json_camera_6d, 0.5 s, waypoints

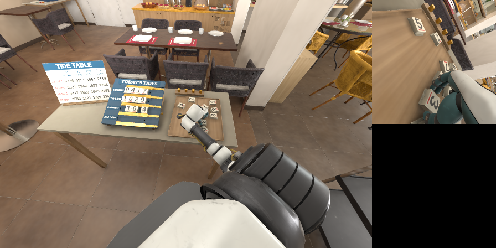R 107 -17 848, 32 62 72, 9 -78 62, 46, tips 15 16 124, 24 77 126, 6 78 125, -10 40 66, -22 39 60. Base. Head -40 50. Camera 674, 2 -62 -78
{"arm": {"position": [0.107, -0.017, 0.848], "rotation": [-0.943, 0.136, 0.305, 0.090, -0.776, 0.625], "gripper": 0.046, "thumb": [0.015, 0.016, 0.124], "index": [0.024, 0.077, 0.126], "middle": [0.006, 0.078, 0.125], "ring": [-0.010, 0.040, 0.066], "little": [-0.022, 0.039, 0.060]}, "base": [0.000, 0.000, 0.000], "head": [-0.698, 0.872]}

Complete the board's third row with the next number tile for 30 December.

{"arm": {"position": [0.106, -0.016, 0.851], "rotation": [-0.943, 0.135, 0.305, 0.090, -0.777, 0.623], "gripper": 0.047, "thumb": [0.015, 0.016, 0.124], "index": [0.024, 0.077, 0.125], "middle": [0.006, 0.078, 0.125], "ring": [-0.010, 0.040, 0.066], "little": [-0.021, 0.039, 0.060]}, "base": [0.000, 0.000, 0.000], "head": [-0.695, 0.870]}
